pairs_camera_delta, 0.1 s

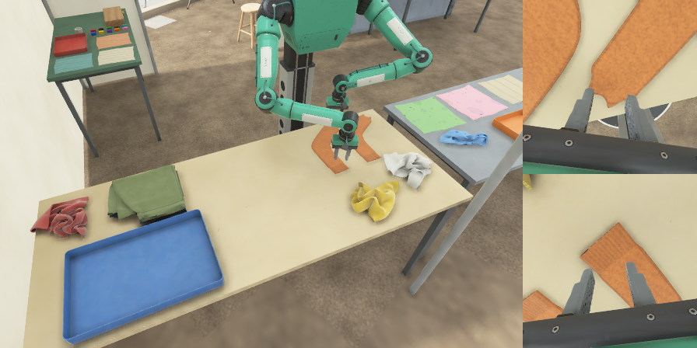R 376 -79 1496, 1 69 73, -100 -5 6, 40. L 397 -302 1711, 2 69 72, -100 -4 7, 40. Base. Camera 1870, -2 -70 -72

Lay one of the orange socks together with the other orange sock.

R: position x=+7 y=+6 z=+3 rotation rx=-0.8 ry=-1.5 rz=-2.1 | L: position x=-3 y=+0 z=+9 rotation rx=-0.2 ry=-2.0 rz=-1.8 | base forward=+0 left=+0 turn_left=+0.0
